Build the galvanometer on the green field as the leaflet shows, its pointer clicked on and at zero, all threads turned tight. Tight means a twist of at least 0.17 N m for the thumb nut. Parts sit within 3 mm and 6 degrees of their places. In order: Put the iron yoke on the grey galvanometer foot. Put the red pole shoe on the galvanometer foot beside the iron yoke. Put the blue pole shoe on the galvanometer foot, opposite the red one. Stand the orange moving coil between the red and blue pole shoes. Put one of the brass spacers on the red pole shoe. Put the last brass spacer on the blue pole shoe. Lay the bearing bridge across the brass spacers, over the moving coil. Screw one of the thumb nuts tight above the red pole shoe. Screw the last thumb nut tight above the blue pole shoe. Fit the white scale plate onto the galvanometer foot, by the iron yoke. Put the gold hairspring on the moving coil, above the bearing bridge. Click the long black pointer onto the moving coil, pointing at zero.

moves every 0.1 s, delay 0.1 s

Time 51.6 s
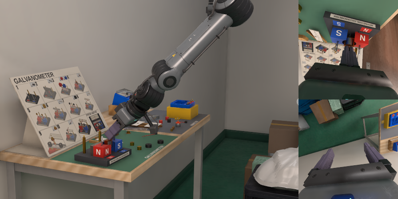C510 R591505852500600500450500413094e655409828 L468589595437571532455500411003e563484577

L501505500
L501504500
L501503500500500499511
hold
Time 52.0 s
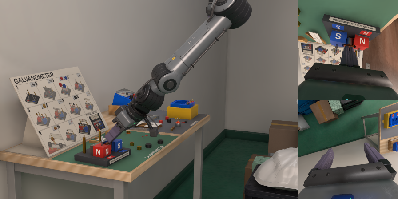C510 R591505852500600500450500413094e655409828 L468591595437570532455500411003e563485578

hold
hold
L499498500
L499490500
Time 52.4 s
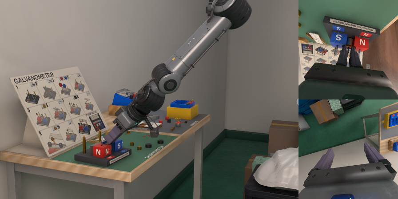C510 R591505852500600500450500413094e655409828 L468592595437571532455500411014e562485578

L500482500
L500477499499501500500
L502477502498502498523e503479484
L511486514493504494500e498478484
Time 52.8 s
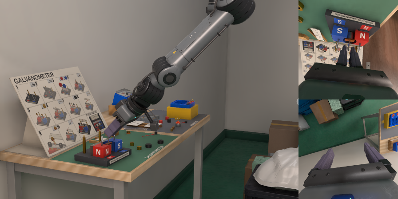C510 R591505852500600500450500413094e655409828 L468585595437571531455499411014e565481574

L522497526487507488500e492481488
L531509536482512482500e480487495
L535517538480515478500e468496504
L535522537480517476500e463510515
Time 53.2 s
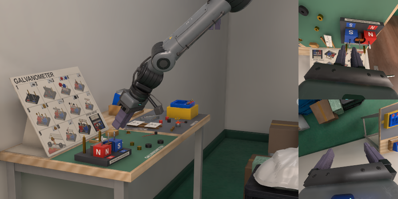C510 R591505852500600500450500413094e655409828 L477583605454586523444493417028e561472569

L534524533481517476500
L525524524485514480500
L517524517490510484500
L510521510495506489500
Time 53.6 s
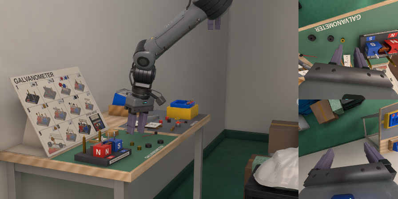C510 R591505853500600500450500413094e655409828 L490593619489599505425495435037e547480578

L504515504498504494500
L501508500
L500503500
hold
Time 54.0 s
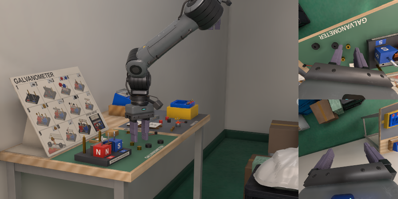C510 R591505852500600500450500413094e655409828 L493600622500600500420500440037e543486586

L500500500
hold
L500504500
L500509500
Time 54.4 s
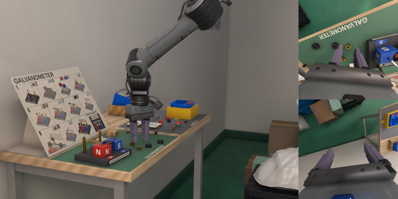C510 R591505852500600500450500413094e655409828 L493600622500600500420500440037e543486586

L501513501
L501515501
L500513500499500500500
L500509500499500500464
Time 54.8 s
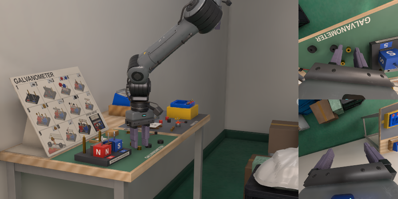C510 R591505852500600500450500413094e655409828 L493606622500600500420500440037e543489589

L499505500
L500502499
hold
hold
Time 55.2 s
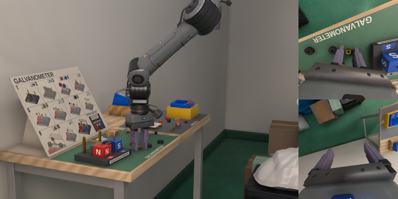C510 R591505852500600500450500413094e655409828 L493608622500600500420500440023e542490590

hold
L500499500
L500493500500501500500
L500485499500503500500
